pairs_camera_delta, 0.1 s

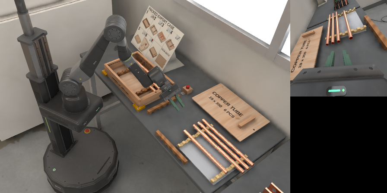R 192 58 1564, 58 81 -1, -79 57 -22, 25. Base. Camera 1225, 3 -71 -70

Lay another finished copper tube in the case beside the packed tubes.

position x=+33 y=+34 z=-29 rotation rx=-0.3 ry=-0.7 rz=+0.2
